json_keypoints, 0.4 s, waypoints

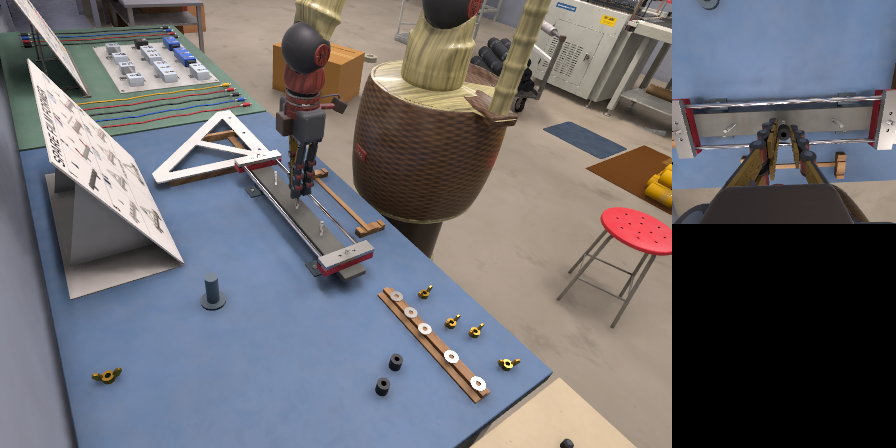R 441 181 103, 0 -1 -100, 19 -98 1, 17. Base. Camera 702 879 605, -36 -69 -63, -92 38 11
{"arm": {"points": [441.7, 181.7, 223.3, 437.8, 199.3, 103.2, 444.9, 162.5, 103.4]}, "base": [0.0, 0.0, 0.000]}

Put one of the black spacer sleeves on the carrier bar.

{"arm": {"points": [441.2, 181.7, 213.2, 438.2, 195.5, 93.1, 443.8, 166.4, 93.3]}, "base": [0.0, 0.1, 0.000]}
